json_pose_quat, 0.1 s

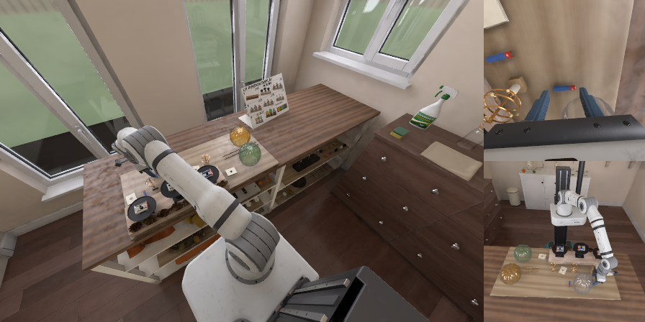R 738 128 52, -4 -17 -98, 98 -21 0, 53. Base. Head -40 49. Camera -17 100 791, 50 -42 -76, -64 -77 0
{"arm": {"position": [0.738, 0.128, 0.052], "rotation": [0.055, 0.774, 0.628, -0.068], "gripper": 0.053}, "base": [0.000, 0.000, 0.000], "head": [-0.698, 0.856]}

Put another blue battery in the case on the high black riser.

{"arm": {"position": [0.737, 0.127, 0.045], "rotation": [0.054, 0.777, 0.624, -0.064]}}
